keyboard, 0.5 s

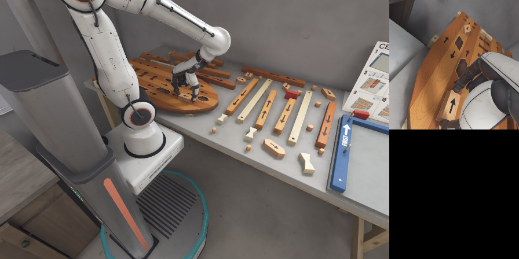R -46 490 750, 1 100 0, -83 0 55, 41, tips 21 24 176, 21 107 178, 9 64 89, -14 61 79, -31 59 73. Base. Camera 1409, -1 69 73, 100 1 0

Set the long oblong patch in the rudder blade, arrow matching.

> f2 s1 thumb -1 -16 2 index -2 17 2
